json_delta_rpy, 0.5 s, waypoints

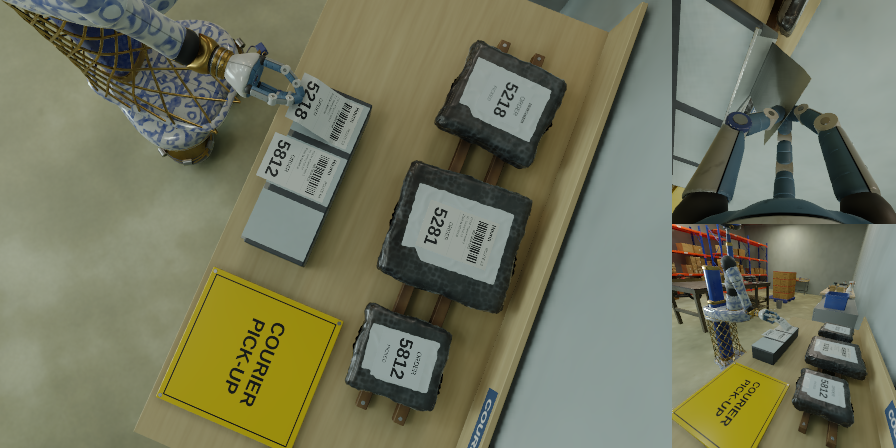R 594 -149 973, 100 -3 -7, 7 0 100, 0, tips 0 -6 146, 5 4 146, -4 4 146. Base. Camera 798 -484 1962, -3 12 -99, 93 36 1

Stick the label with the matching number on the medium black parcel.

{"arm": {"position": {"x": 66.0, "y": 12.5, "z": 68.1}, "rotation": {"roll": -0.2, "pitch": -3.6, "yaw": -0.2}, "grip": 0.30, "thumb": {"thumb_x": 0.0, "thumb_y": 28.2, "thumb_z": -21.6}, "index": {"index_x": -33.8, "index_y": -19.8, "index_z": -33.7}, "middle": {"middle_x": 33.2, "middle_y": -20.2, "middle_z": -35.4}}, "base": {"forward": 0.1, "left": 0.0, "turn_left": 0.0}}
